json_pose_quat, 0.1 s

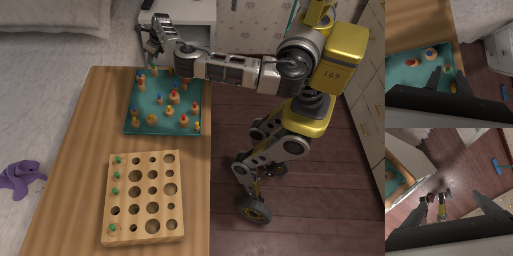R 379 -270 250, 0 0 -100, 0 -100 0, 110. L 621 85 104, 31 -1 -95, -3 -100 0, 36. Base. Camera 13 878 923, 28 -53 -80, -89 -46 -1
{"right": {"position": [0.379, -0.270, 0.250], "rotation": [0.000, 1.000, -0.001, 0.000], "gripper": 0.110}, "left": {"position": [0.621, 0.085, 0.104], "rotation": [0.002, 0.987, -0.013, 0.158], "gripper": 0.036}, "base": [0.000, 0.000, 0.000]}

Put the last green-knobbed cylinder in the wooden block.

{"left": {"position": [0.621, 0.085, 0.093]}}
